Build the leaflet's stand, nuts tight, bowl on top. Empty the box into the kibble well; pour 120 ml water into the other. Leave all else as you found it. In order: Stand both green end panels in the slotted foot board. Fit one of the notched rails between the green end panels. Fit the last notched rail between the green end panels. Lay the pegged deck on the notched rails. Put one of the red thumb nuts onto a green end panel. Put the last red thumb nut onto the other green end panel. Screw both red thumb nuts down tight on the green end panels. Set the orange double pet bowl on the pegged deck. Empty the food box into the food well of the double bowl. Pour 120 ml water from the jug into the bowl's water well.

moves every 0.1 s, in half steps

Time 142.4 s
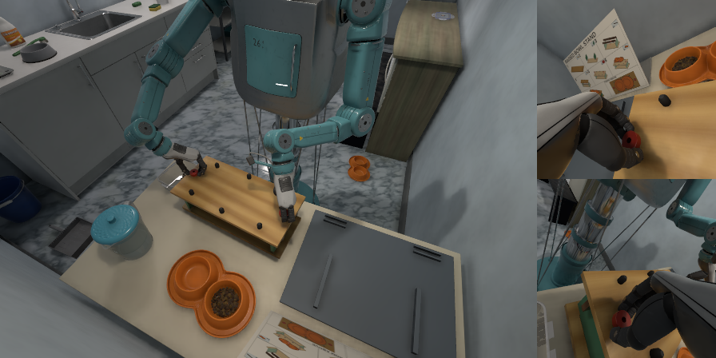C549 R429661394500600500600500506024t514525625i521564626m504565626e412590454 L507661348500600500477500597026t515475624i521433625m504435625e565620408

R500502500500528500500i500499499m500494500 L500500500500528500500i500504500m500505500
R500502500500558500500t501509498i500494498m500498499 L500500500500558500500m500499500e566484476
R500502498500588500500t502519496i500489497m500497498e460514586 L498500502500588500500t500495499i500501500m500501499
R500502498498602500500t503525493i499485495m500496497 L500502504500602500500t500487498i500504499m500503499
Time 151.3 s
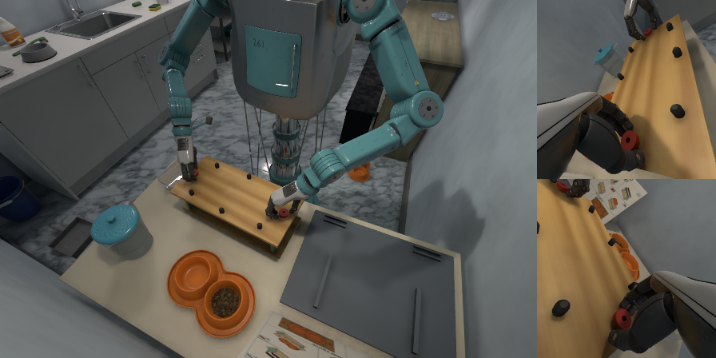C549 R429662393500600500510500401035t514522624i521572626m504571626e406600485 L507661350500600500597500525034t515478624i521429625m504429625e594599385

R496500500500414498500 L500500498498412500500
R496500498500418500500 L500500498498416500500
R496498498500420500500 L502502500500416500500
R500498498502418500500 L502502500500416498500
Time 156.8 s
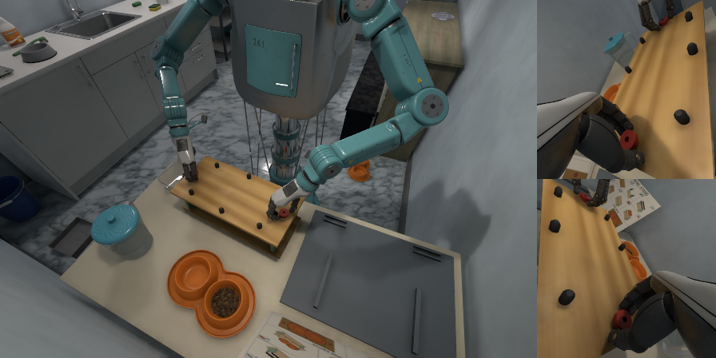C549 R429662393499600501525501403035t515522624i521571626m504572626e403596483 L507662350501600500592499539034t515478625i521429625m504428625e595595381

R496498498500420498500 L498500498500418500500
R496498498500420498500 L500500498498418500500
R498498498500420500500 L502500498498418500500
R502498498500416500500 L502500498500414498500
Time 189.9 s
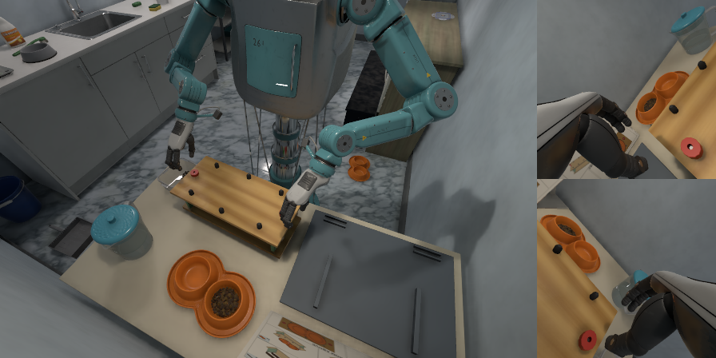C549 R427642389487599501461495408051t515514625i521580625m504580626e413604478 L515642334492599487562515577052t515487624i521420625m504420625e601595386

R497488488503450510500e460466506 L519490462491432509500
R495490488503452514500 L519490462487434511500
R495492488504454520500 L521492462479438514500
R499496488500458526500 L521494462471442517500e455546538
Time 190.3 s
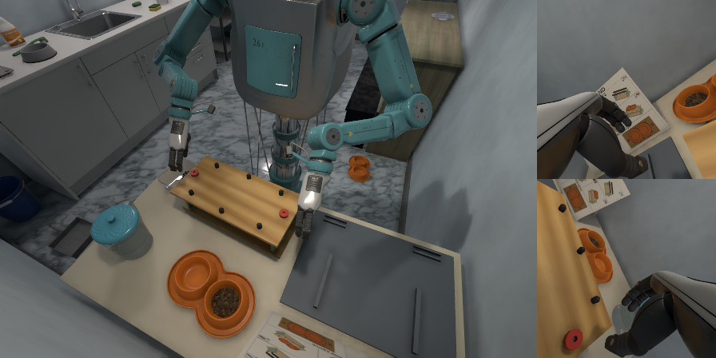C549 R426640386476597497496496400051t515514625i521580625m504580626e406598478 L519640325492596474518527595052t515487624i521420625m504420625e593606393

R499498488499460532500 L521496462465444517500e453542537
R499502490499462534500 L521498462461446518500
R497502490497464534500 L519498462461448516500
R497502492497468532500 L515500466465452513500
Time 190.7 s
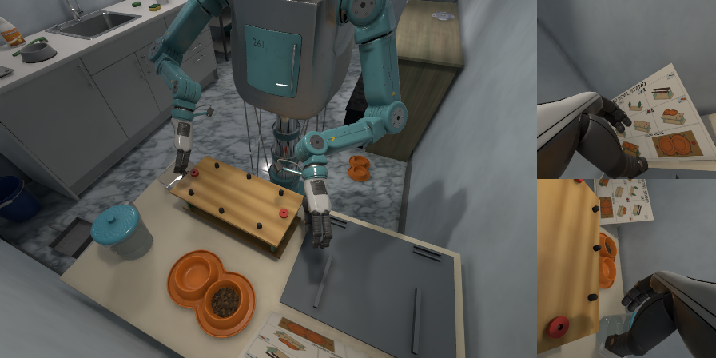C549 R425640383455588485526497404051t515514625i521580625m504580626e404595477 L524638316496585447476551583052t515487624i521420625m504420625e582615401

R499500494498474526500 L512498473471462511500
R500500496499484514500 L504498484483478508500
L501500494
R500500500500500500500
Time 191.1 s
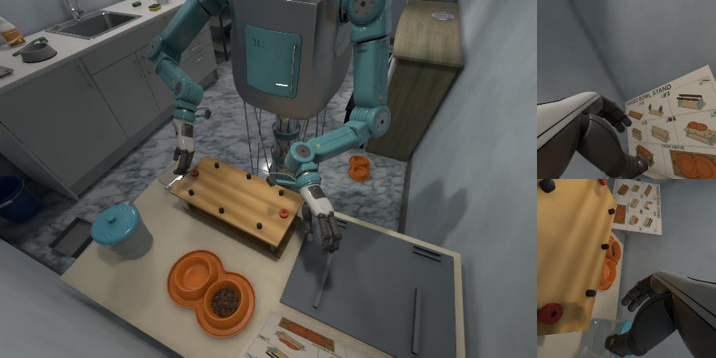C549 R424640382447582478539500408051t515514625i521580625m504580626e403594477 L526638312503577436458559569052t515487624i521420625m504420625e574617402

hold
hold
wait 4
B500499503
B499496511
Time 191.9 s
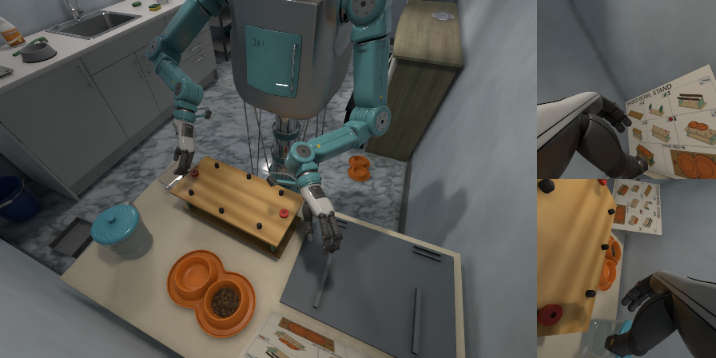C549 R425640382447582478539500408051t515514625i521580625m504580626e403594476 L527638312503577436458559569052t515487624i521420625m504420625e574617403

B498491522
L498500500 B497486534
B496481545
B496478555
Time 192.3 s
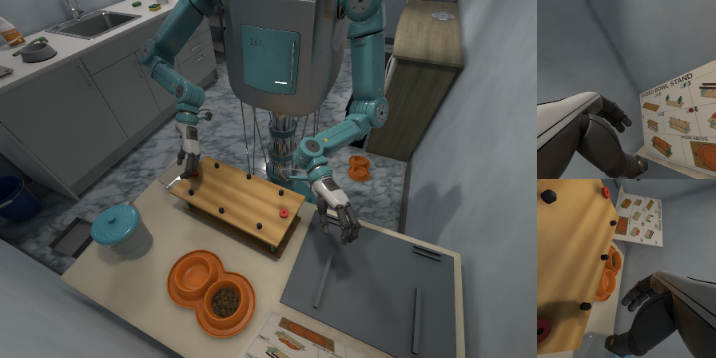C549 R430640376450582472549500413051t515514625i521580625m504580626e398594469 L539638319510577437450559564052t515487624i521420625m504420625e576617413

B496475562
B495473568
B495471573
B495470575
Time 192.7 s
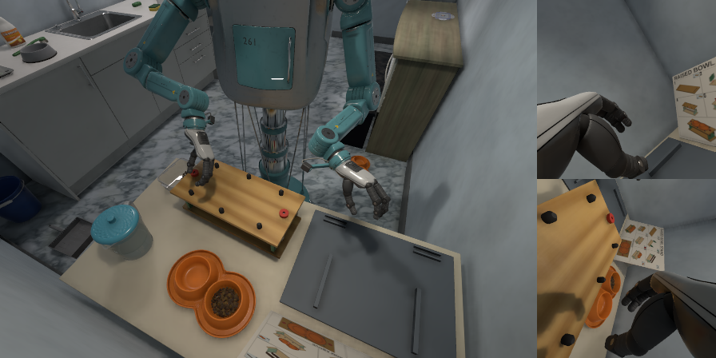C549 R442640368457582462567500426051t515514625i521580625m504580626e392594453 L562638336524577440438559551052t515487624i521420625m504420625e577617434

B495469575
B495470574
B496472571
B496474565
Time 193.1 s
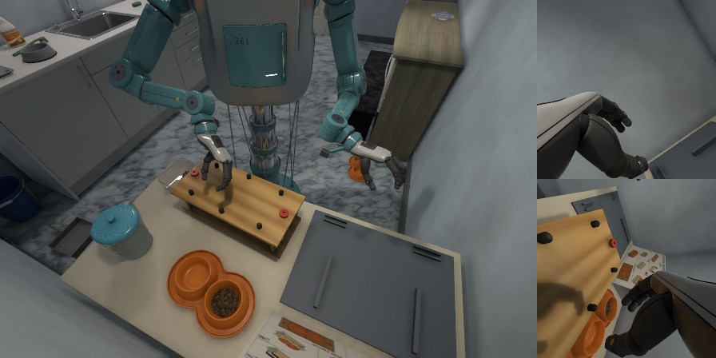C549 R456640363467582453582500442051t515514625i521580625m504580626e388594433 L580638358536577447428559536052t515487624i521420625m504420625e573617458

B496476558
B496480550
B497484540
B498489529
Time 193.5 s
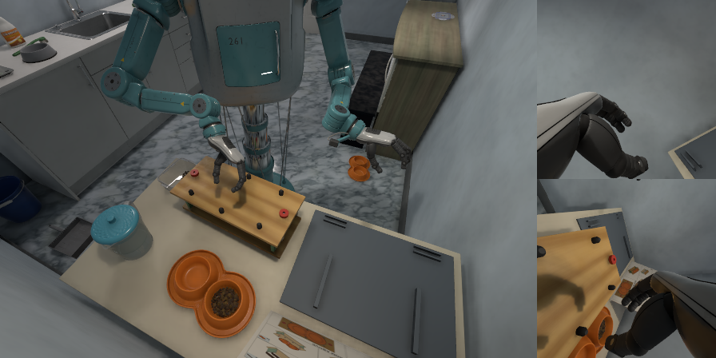C549 R466640361474582449589500455051t515514625i521580625m504580626e388594419 L589638374544577453423559525052t515487624i521420625m504420625e567617473

B498493518
hold
hold
hold
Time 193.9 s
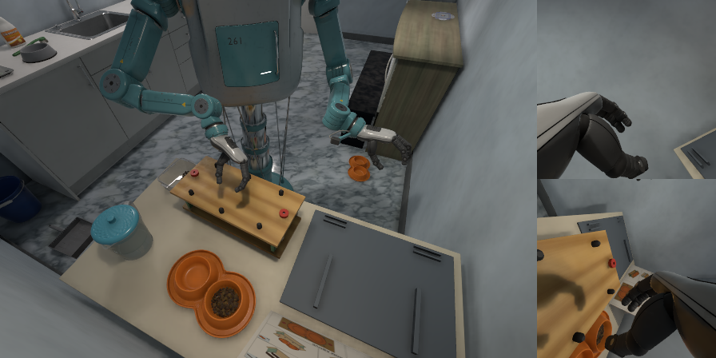C549 R467640361475582448590500457051t515514625i521580625m504580626e389594417 L590638376545577454423559524052t515487624i521420625m504420625e566617476

hold
hold
hold
hold
R500498500
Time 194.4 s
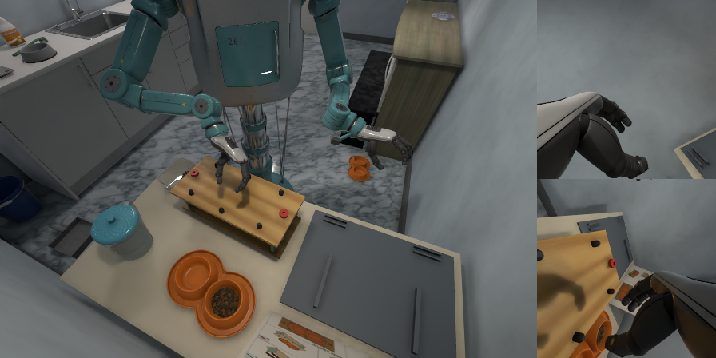C549 R467640361475582449590500457051t515514625i521580625m504580626e389594417 L590638376545577454423559524052t515487624i521420625m504420625e566617476

Re498506496 L500498500e502510500
Re497512494 Le504516500
Re497516492 Le506520497
Re497516492 Le506522497
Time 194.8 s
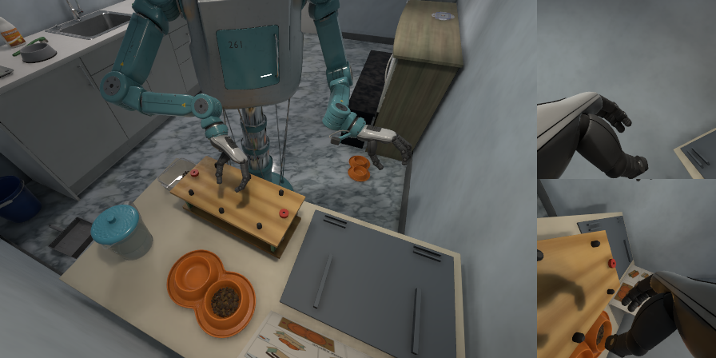C549 R467639361475582449590500457051t515514625i521580625m504580626e388596416 L590638376545577454423559524052t515487624i521420625m504420625e566620476

Re497518490 Le506526497
Re497520488 Le506530495
Re497522486 Le505532493
Re499526486 Le507536493
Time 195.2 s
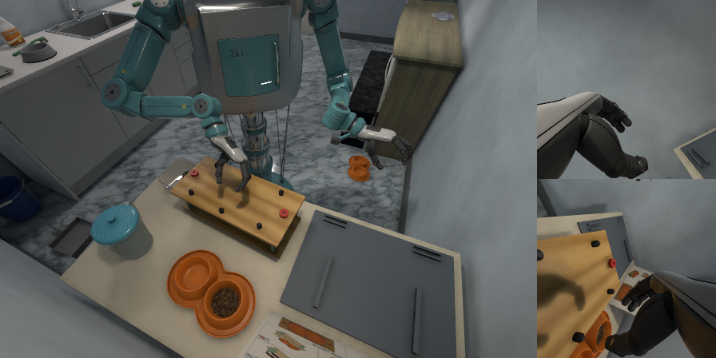C549 R467640361475582449590500457051t515514625i521580625m504580626e387601414 L590638376545577454423559524052t515487624i521420625m504420625e567626475

Re499528484 Le507538491
R500498500e498528482 L500498500e507540489
Re500528482 Le507540487
Re500530482 Le507538485
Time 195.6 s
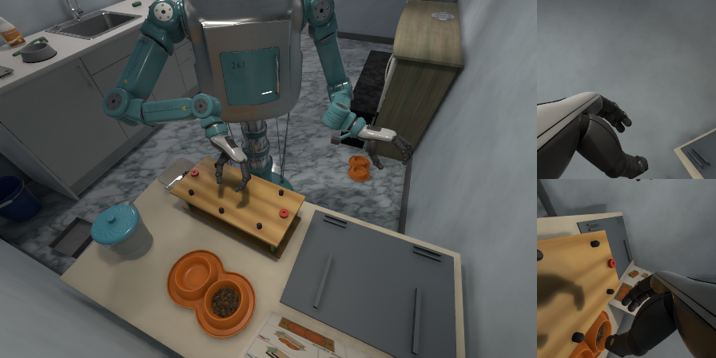C549 R467639361475582449590500457051t515514625i521580625m504580626e387607410 L590637376545577454423559524052t515487624i521420625m504420625e569635473

Re502528482 Le507538485
Re502528482 Le506538483
Re502528480 Le506538483
Re504528480 Le506538481
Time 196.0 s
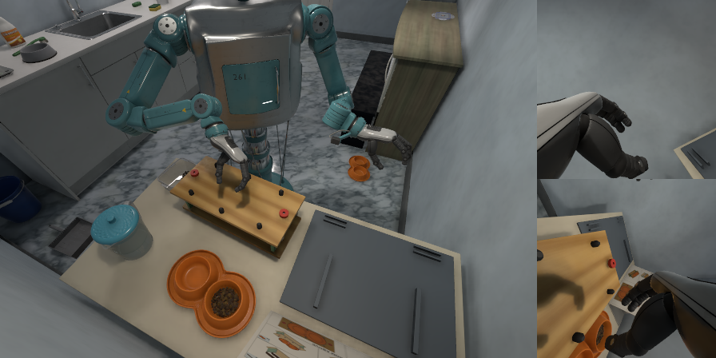C549 R467639361475582448590500457051t515514625i521580625m504580626e387613406 L590637376544577454423559524052t515487624i521420625m504420625e570643469

Re504528480 Le506538479
Re506528477 Le506538479
R500502500e506528477 Le506538477
Re506526477 Le508536475
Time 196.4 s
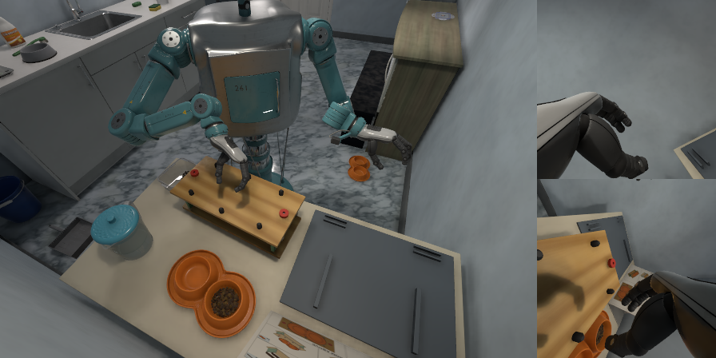C549 R467639361475582448590500457051t515514625i521580625m504580626e388619402 L590637376545577454423559524052t515487624i521420625m504420625e572651465

Re506522479 L500502500e506530477
Re506518483 Le504524482
Re507516487 Le503520486
R500502500e505512489 Le503516488
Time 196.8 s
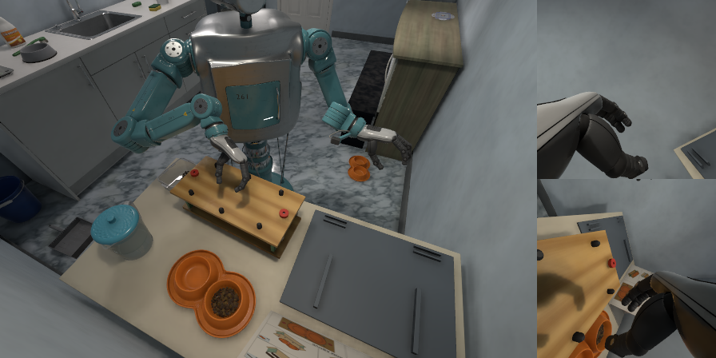C549 R467639361475582449590500457051t515514625i521580625m504580626e390623398 L590638376545577454423559524052t515487624i521420625m504420625e573657461

Re503508492
hold
hold
L500502500
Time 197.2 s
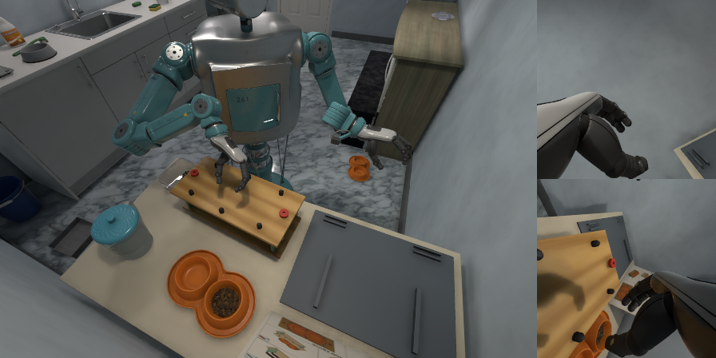C549 R467639361475582448590500457051t515514625i521580625m504580626e390624397 L590637376545577454423559524052t515487624i521420625m504420625e573658459

hold
hold
hold
R491504471504502498500
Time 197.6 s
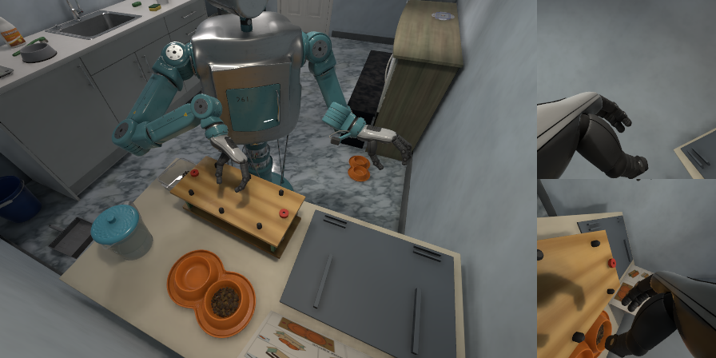C549 R467640360475582449590500457051t515514625i521580625m504580626e390624397 L590638376545577454423559524052t515487624i521420625m504420625e573658459

R482508441508506495500
R476510418509508493500
R473510408509510493500
R471512402511510493500
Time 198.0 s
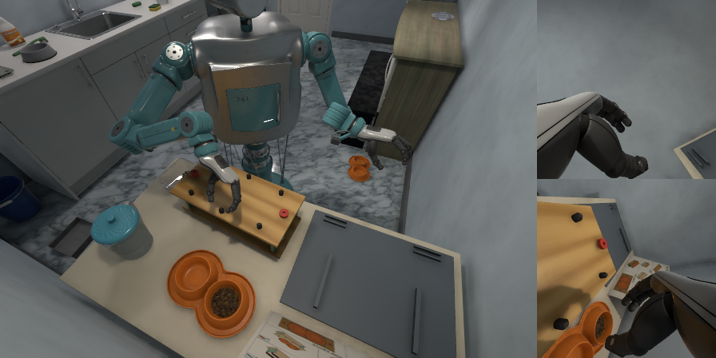C549 R462642343476587457587500451052t515514625i521580625m504580626e388623397 L590638376545577454423559524052t515487624i521420625m504420625e573658459

R471512402511510493500
R471512402509510493500
R473514404509508493500
R473524406509508493500
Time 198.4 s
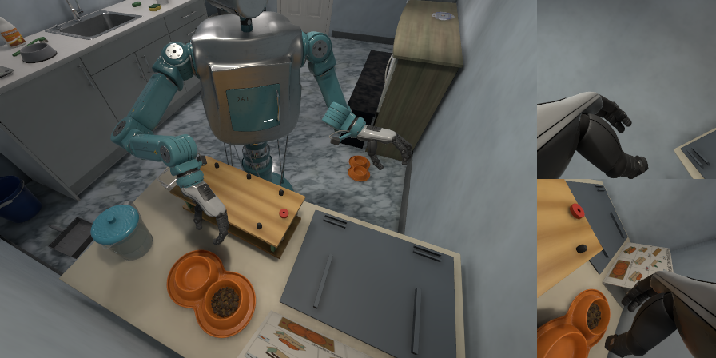C549 R456645322478592466584500445052t515514625i521580625m504580626e392621394 L590638376545577454423559524052t515487624i521420625m504420625e573658459

R474536412509508493500
R477554424508508495500
R480572440504506498500
R486586459502502498500
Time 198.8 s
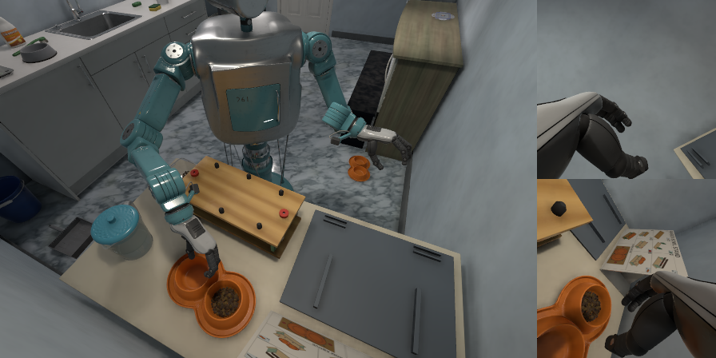C549 R451658307480594473581500441052t515514625i521580625m504580626e400621391 L590638376545577454423559524052t515487624i521420625m504420625e573658459

R489590473
R495578484
R497558490
R500532496
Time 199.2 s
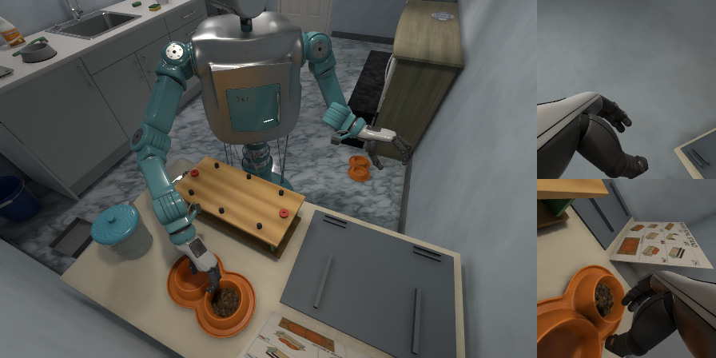C549 R450673304480594473581500441052t515514625i521580625m504580626e405625392 L590638376545577454423559524052t515487624i521420625m504420625e573658459

hold
hold
R500500500
R500504500
R500522500
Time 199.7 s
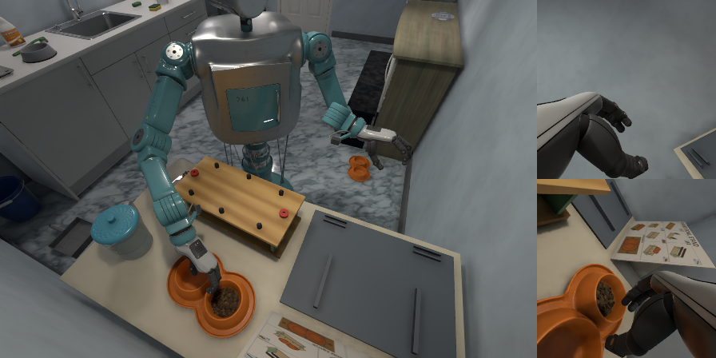C549 R450673304480594472581500441052t515514625i521580625m504580626e405626392 L590638376545577454423559524052t515487624i521420625m504420625e573658459

R500542500
R500554500
R500554500
R500548500
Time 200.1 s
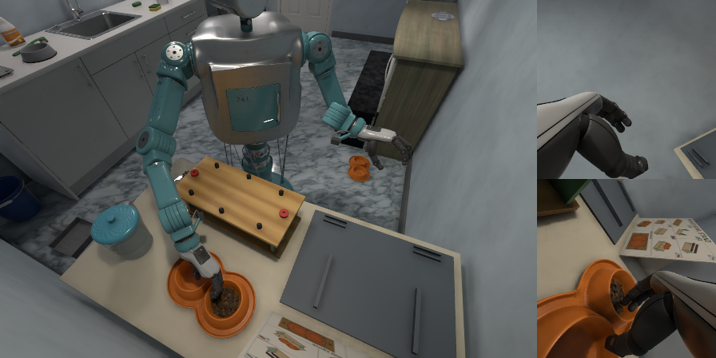C549 R450683304480594473581500441052t515514625i521580625m504580626e408629393 L590638376545577454423559524052t515487624i521420625m504420625e573658459

R500538500
R500522500
hold
hold
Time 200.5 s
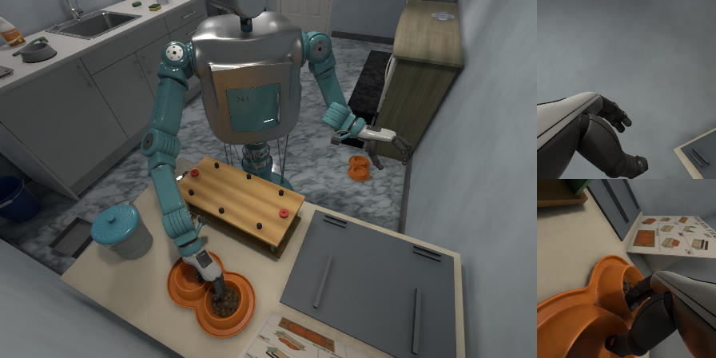C549 R450689304480594472581500441052t515514625i521580625m504580626e410631393 L590638376545577454423559524052t515487624i521420625m504420625e573658459

hold
Rt500505500i500495500m500494500
hold
Rt500505500i500495500m500494500
Rt500505500i500495500m500494500
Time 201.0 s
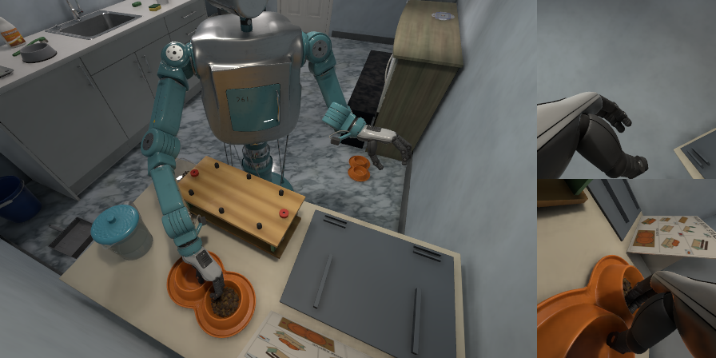C549 R450689304480594472581500441041t515518625i521575625m504573626e410631393 L590638376545577454423559524052t515487624i521420625m504420625e573658459

Rt500505500i500495500m500494500
Rt500504500i500495500m500494500
Rt500505500i500495500m500500499
Rt500501500i500495500
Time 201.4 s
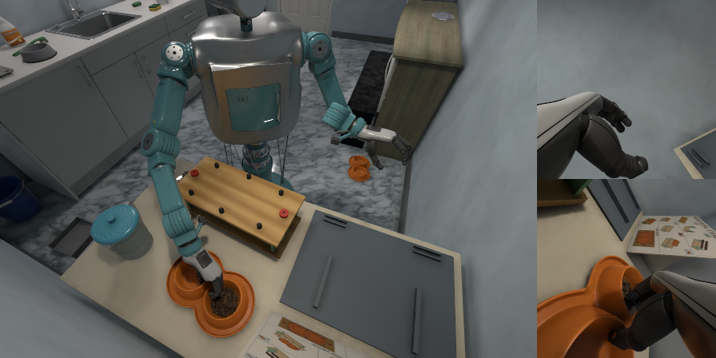C549 R450689304480594472581500441032t515522625i521569626m504570625e410631393 L590638376545577454423559524052t515487624i521420625m504420625e573658459

Ri500495500
Rt500508498i500496499m500496499
Rt501516496i500493498m500493499
Rt502521494i500489496m500492498
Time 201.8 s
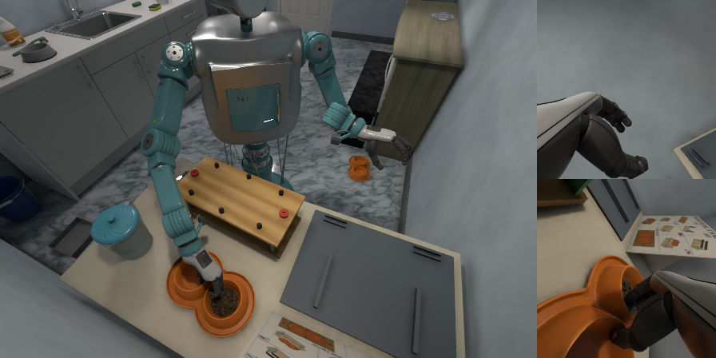C549 R450689304480594472581500441028t515524624i521567625m504568625e410631393 L590638376545577454423559524052t515487624i521420625m504420625e573658459

Rt502519495
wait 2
R500468500
R500434500
R500408500e465472489
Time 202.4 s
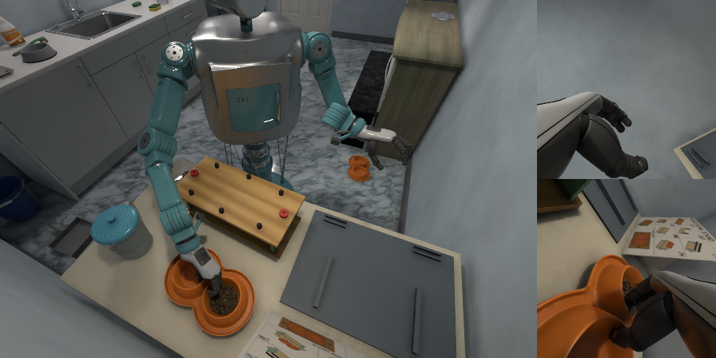C549 R450682304480594472581500441028t515524624i521567625m504568625e408629393 L590638376545577454423559524052t515487624i521420625m504420625e573658459

R500402500e469466487
R500400500e479464486
R502398502e485462489
R505402514e483464492
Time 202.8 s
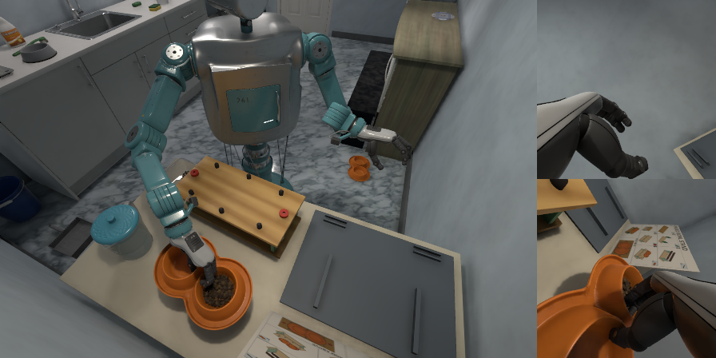C549 R450661304480594472581500441028t515524624i521567625m504568625e402622390 L590638376545577454423559524052t515487624i521420625m504420625e573659459

R509410527
R515432553500498500500
R521452574500496500500
R524478590500496500500
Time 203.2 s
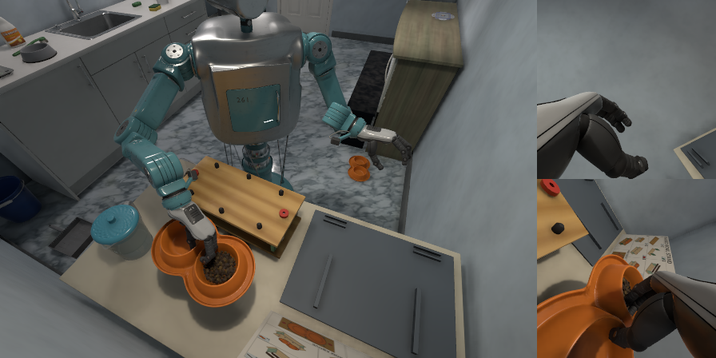C549 R453645314480594472582500442028t515524624i521567625m504568625e396618391 L590638376545577454423559524052t515487624i521420625m504420625e573659459

R525492594500496500500
R527502596502494500500
R527502598502494500500
R527502598502496500500
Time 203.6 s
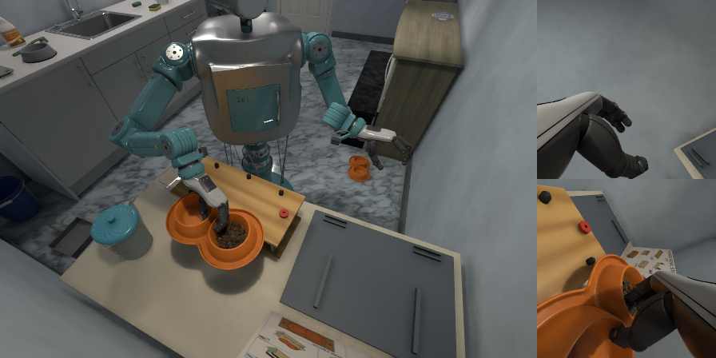C549 R458644335481594470584500445028t515524624i521567625m504568625e389622396 L590638376545577454423559524052t515487624i521420625m504420625e573659459

R527502596502496500500
R527504596502494500500
R527502598502494500500
R527502596502496500500
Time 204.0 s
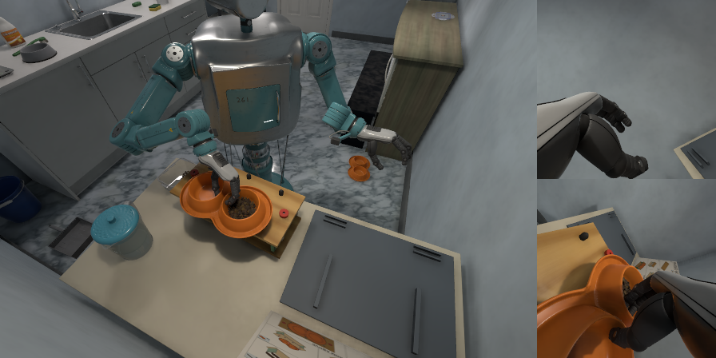C549 R464645356482594470586500448028t515524624i521567625m504568625e387625399 L590638376545577454423559524052t515487624i521420625m504420625e573659459

R526504590502496500500e508510501
R520518568500496500500e504512504
R512530543
R506524520502498500500
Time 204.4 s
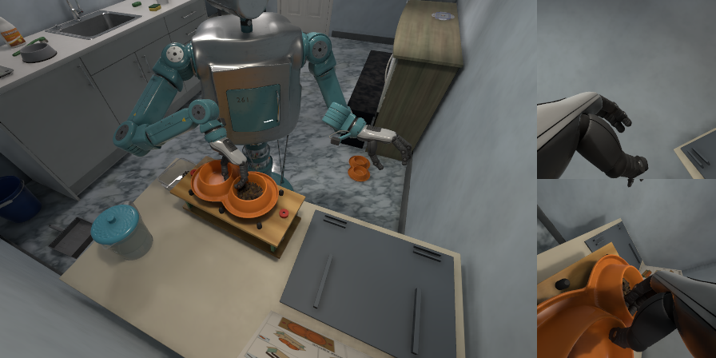C549 R468648370483594469587500450028t515524624i521567625m504568625e388628400 L590638376545577454423559524052t515487624i521420625m504420625e573659459

R503508506
hold
hold
hold
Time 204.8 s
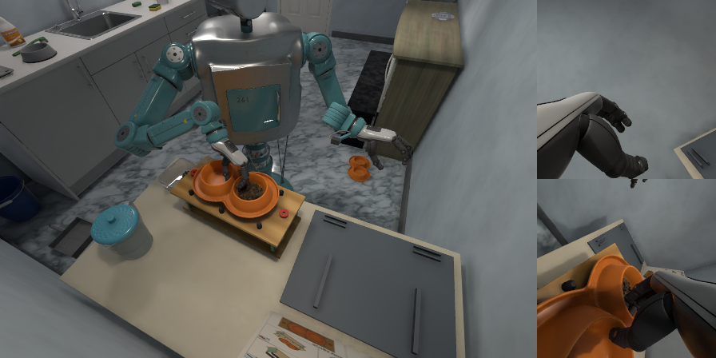C549 R468649371483594470587500451028t515524624i521567625m504568625e388629400 L590638376545577454423559524052t515487624i521420625m504420625e573659459

hold
hold
R500504500498500500500
R500508500496500500500
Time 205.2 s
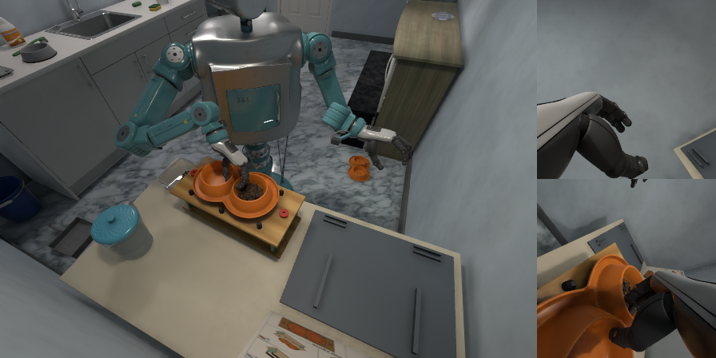C549 R468650371483594469587500451028t515524624i521567625m504568625e388629400 L590638376545577454423559524052t515487624i521420625m504420625e573659459

R500510500496500500500i499489497m500492497
R500512498
R500512498
R502512500
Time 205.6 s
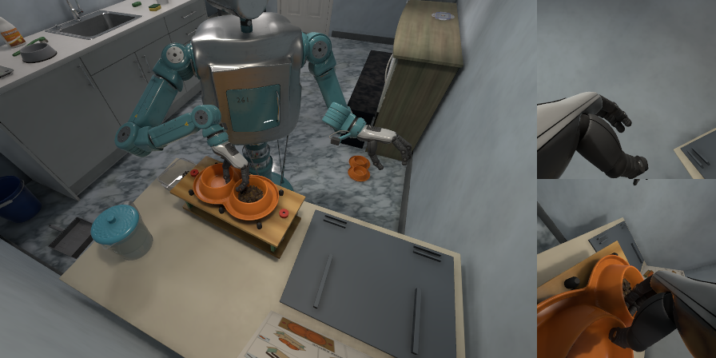C549 R468652371483593468587499451028t515524624i521567625m504568625e387630402 L590638376545577454423559524052t515487624i521420625m504420625e573659459

R502510500498500500500
R500510500
R500510500
R500510502
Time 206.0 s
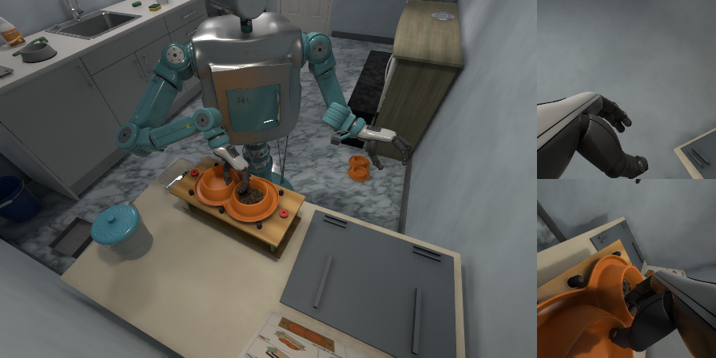C549 R468655371482593467587499451028t515524624i521567625m504568625e387632402 L590638376545577454423559524052t515487624i521420625m504420625e573659459

R500510502
R500510500
R500510500
R500508500
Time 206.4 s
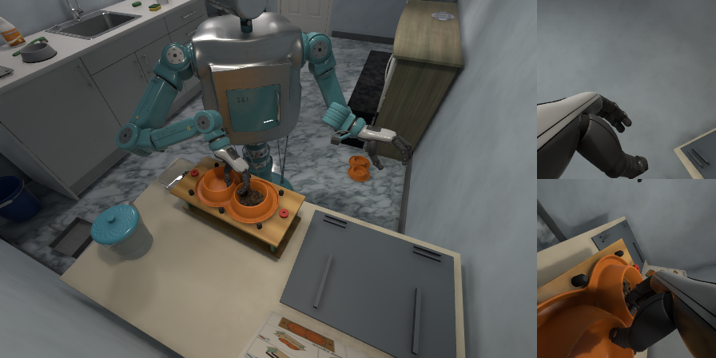C549 R469657371483593467587499451028t515524624i521567625m504568625e386633403 L590638376545577454423559524052t515487624i521420625m504420625e573659459

hold
hold
R500500500
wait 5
Rt501510498i500494499m500496499
R500498500t500501500i500499500m500499500
Rt500499500i500501500m500501500
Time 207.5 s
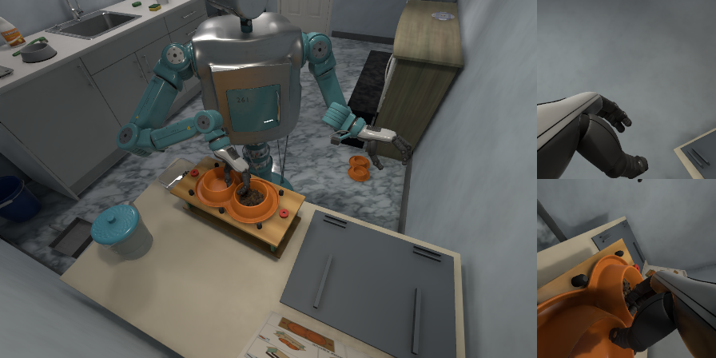C549 R469657371482593467587499451030t515524624i521568625m504568625e387633403 L590638376545577454423559524052t515487624i521420625m504420625e573659459

R500498500t500499500i500501500m500502500
R500496500t500498500i500502500m500502500
R500492500t500498500i500503500m500503500
R500470500t500493500i500508500m500508500
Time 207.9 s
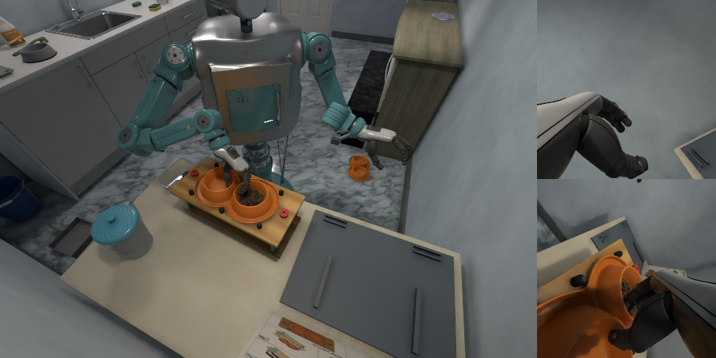C549 R468656371483593467587499451034t515521624i521570625m504571625e387632403 L590638376545577454423559524052t515487624i521420625m504420625e573659459

R500442500t500491500i500511500m500510500
R500424500m500508500
R500424500
R500452500
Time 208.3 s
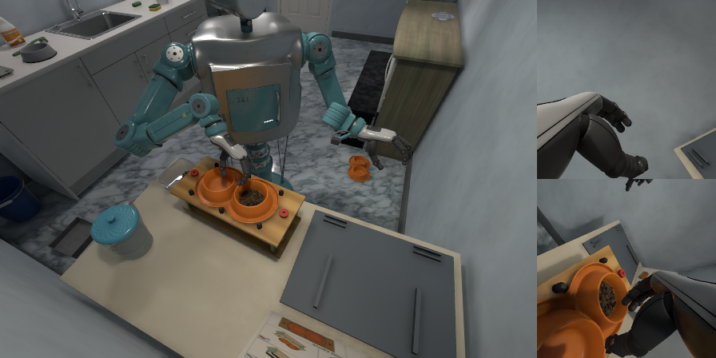C549 R468641371483593467587499451053t515513624i521581625m504580625e390626398 L590638376545577454423559524052t515487624i521420625m504420625e573659459

R500484500m500501500
hold
hold
R500500500 B500500499
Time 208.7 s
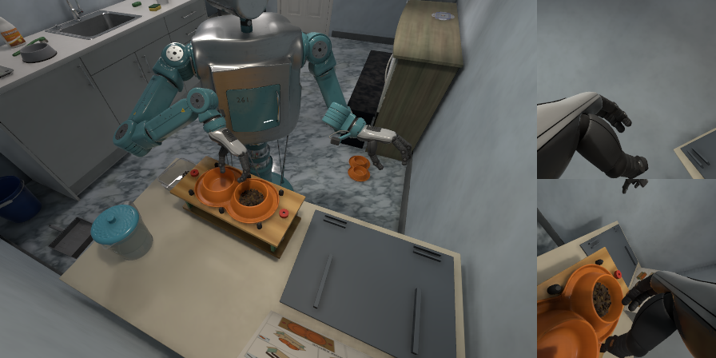C549 R468639371483593467587499451054t515512624i521581625m504581625e390625397 L590638376545577454423559524052t515487624i521420625m504420625e573659459

B497504493
B492511481
B487518467
B482525455
